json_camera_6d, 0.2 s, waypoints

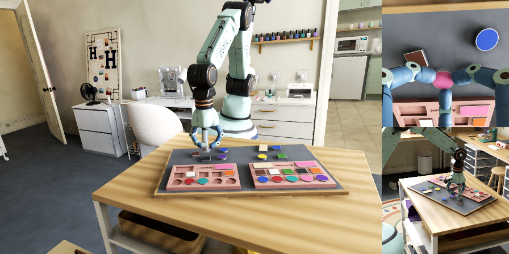R 56 76 804, 8 94 33, 79 14 -60, 24, tips 0 -23 133, 15 9 132, -17 10 132. Base. Camera 384, -9 -94 -33
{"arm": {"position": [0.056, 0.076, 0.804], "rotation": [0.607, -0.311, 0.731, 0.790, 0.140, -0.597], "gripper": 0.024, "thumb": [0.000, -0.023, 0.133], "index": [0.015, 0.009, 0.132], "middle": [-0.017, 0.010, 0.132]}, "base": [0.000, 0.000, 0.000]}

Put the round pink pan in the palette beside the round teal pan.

{"arm": {"position": [0.060, 0.090, 0.759], "rotation": [0.607, -0.310, 0.732, 0.791, 0.137, -0.597], "gripper": 0.009, "thumb": [0.000, -0.019, 0.131], "index": [0.011, 0.006, 0.130], "middle": [-0.013, 0.007, 0.130]}, "base": [0.000, 0.000, 0.000]}
